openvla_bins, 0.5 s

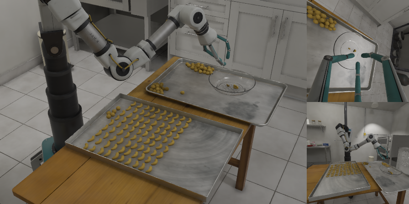R 320 -192 1650, 56 54 63, 70 11 -71, 26, tips 0 -19 200, 16 10 200, -17 9 200. Base. Camera 942, -1 -83 -56

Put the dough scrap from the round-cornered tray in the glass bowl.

113 113 111 128 128 128 37 128 128 128 128 128 128 128 128 128 128 128 128
